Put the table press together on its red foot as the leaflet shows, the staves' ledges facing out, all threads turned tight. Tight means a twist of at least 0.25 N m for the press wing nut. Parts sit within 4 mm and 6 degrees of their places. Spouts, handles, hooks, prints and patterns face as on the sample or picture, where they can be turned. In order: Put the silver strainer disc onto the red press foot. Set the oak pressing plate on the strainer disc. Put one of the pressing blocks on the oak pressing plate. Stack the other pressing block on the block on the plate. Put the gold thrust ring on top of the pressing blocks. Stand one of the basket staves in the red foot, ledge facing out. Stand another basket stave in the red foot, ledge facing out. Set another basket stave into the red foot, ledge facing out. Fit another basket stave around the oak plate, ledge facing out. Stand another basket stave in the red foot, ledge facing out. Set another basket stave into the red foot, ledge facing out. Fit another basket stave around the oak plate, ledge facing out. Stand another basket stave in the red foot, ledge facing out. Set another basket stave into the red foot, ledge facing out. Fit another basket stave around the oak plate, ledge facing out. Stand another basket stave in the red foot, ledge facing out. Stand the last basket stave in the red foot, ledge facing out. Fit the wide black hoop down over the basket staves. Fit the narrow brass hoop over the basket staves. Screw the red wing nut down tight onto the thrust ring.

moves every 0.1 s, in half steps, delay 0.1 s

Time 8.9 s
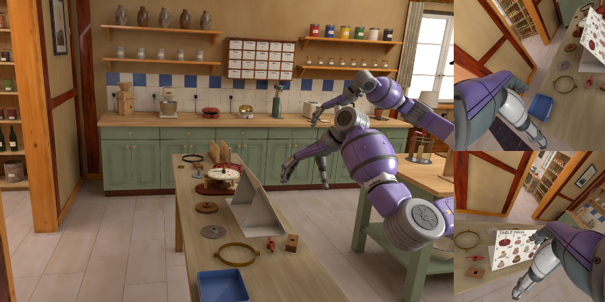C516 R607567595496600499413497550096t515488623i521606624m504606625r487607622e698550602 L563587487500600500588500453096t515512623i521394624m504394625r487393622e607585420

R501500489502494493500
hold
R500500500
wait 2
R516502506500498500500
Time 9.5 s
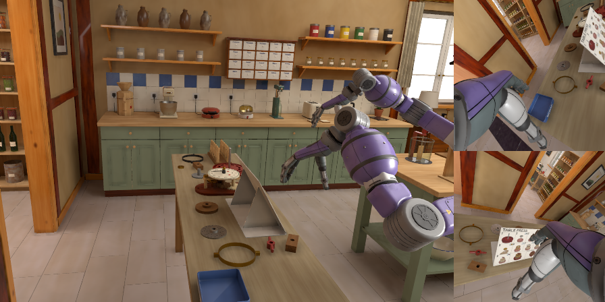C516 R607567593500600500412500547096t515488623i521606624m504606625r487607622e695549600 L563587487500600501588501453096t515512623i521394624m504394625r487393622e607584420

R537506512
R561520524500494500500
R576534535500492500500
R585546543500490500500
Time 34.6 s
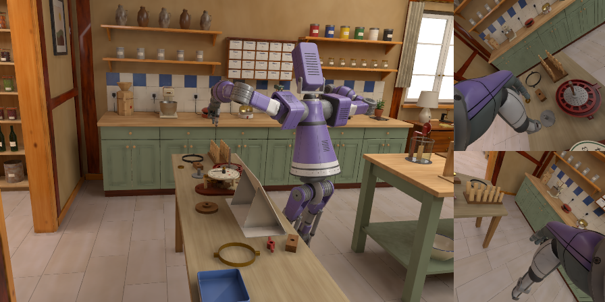C516 R655601866500600500426500567096t515488623i521606624m504606625r487607622e727572803 L487601755500600500531500405034t515487624i515420625m507456574r490460566e522545664

B502506555
B502507557
B502507562
B502508566
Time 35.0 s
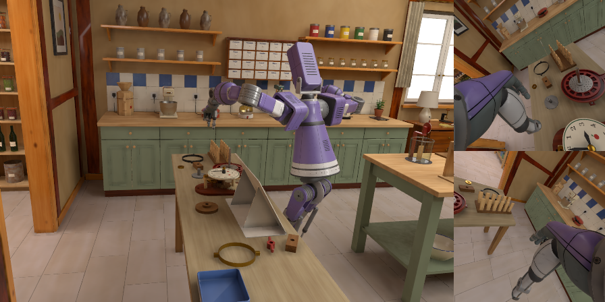C516 R631601869500600500416500555096t515488623i521606624m504606625r487607622e712572818 L482601733500600500545500411034t515487624i515420625m507456574r490460566e531546649

B503508570
B503509575
B503509578
B503510579
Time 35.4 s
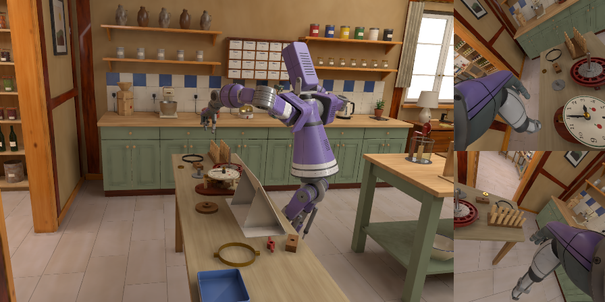C516 R600601867500600500407500537096t515488623i521606624m504606625r487607622e689572833 L482601704500600500562500422034t515487624i515420625m507456574r490460566e547546631

B503510583
B503510583
B503510587
B503511588
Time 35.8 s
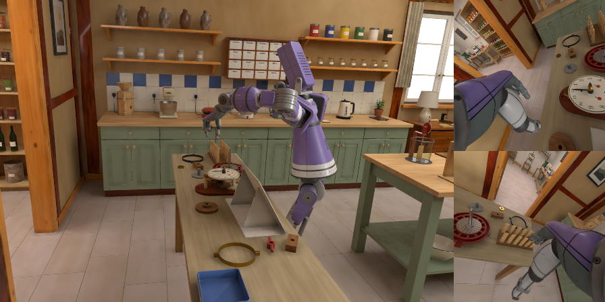C516 R565601856500600500401500514096t515488623i521606624m504606625r487607622e660572845 L488601670500600500579500439034t515487624i515420625m507456574r490460566e569546615

B503511589
B503511589
B503510589
B503510589
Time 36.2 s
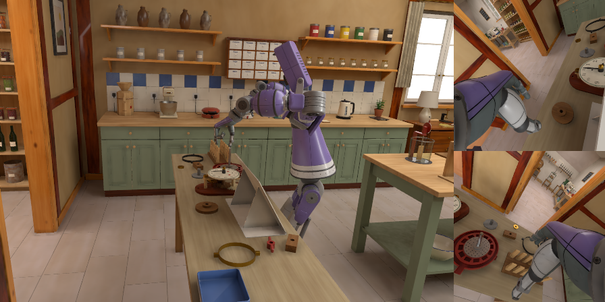C516 R531601836500600500401500488096t515488623i521606624m504606625r487607622e625572849 L504601637500600500592500461034t515487624i515420625m507456574r490460566e596546603

B503511590
B503511589
B503510585
L500500500 B503510585
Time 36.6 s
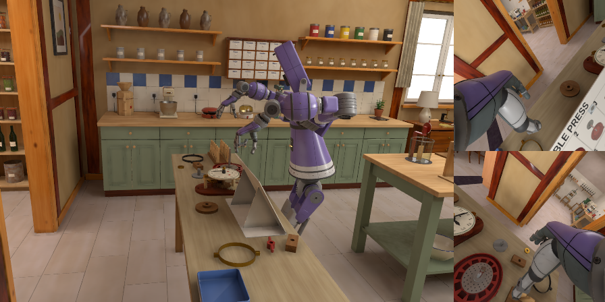C516 R503601808500600500407500463096t515488623i521606624m504606625r487607622e591572845 L528601608500600500599500486034t515487624i515420625m507456574r490460566e626546600

B503510584
B503510581
B503509577
B503509574
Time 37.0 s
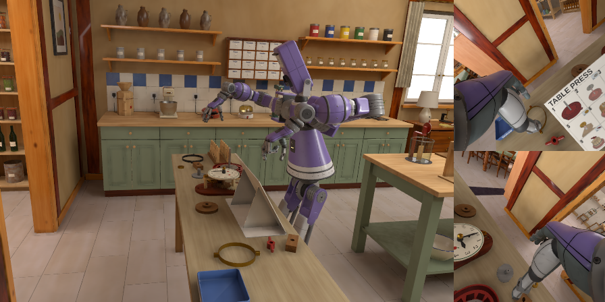C516 R484601776500600500419500441096t515488623i521606624m504606625r487607622e560572833 L557601588500600500599500510034t515487624i515420625m507456574r490460566e654546603

B502508571
B502508569
B502508565
B503507559
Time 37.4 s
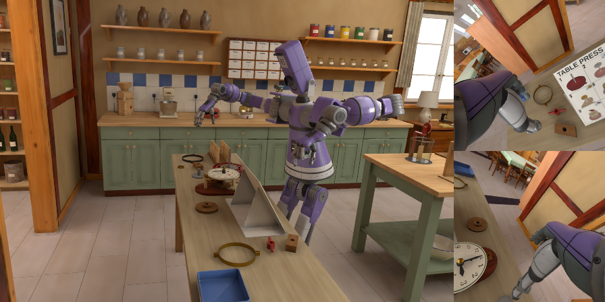C516 R475601745500600500433500426096t515488623i521606624m504606625r487607622e537572816 L586601577500600500595500531034t515487624i515420625m507456574r490460566e677546612

B502506554
B502506550
B502506545
B502505540
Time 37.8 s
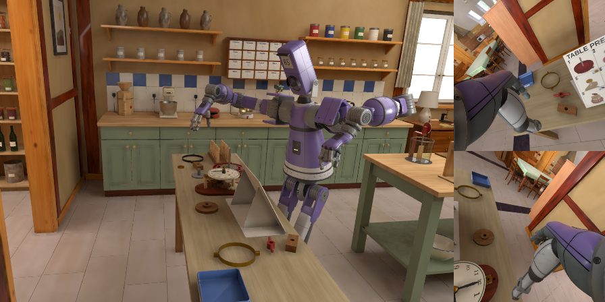C516 R472601720500600500446500416096t515488623i521606624m504606625r487607622e522572801 L608601572500600500589500546034t515487624i515420625m507456574r490460566e693546622

B501504535
B501503530
B501503525
B501502518
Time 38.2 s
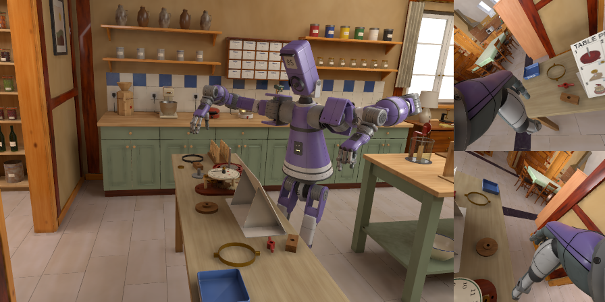C516 R472601703500600500455500411096t515488623i521606624m504606625r487607622e513572789 L624601571500600500583500555034t515487624i515420625m507456574r490460566e702546629

B501502512
B500501506
hold
hold
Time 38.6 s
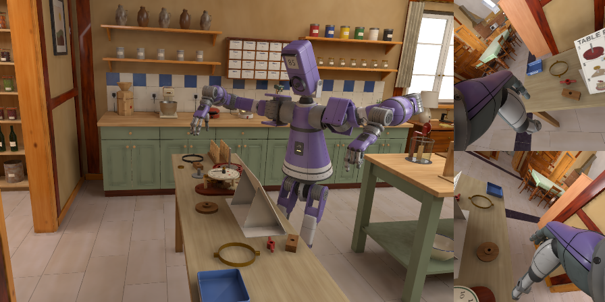C516 R473601697500600500459500409096t515488623i521606624m504606625r487607622e511572785 L630601571500600500581500559034t515487624i515420625m507456574r490460566e706546632

hold
hold
hold
Rm500499500
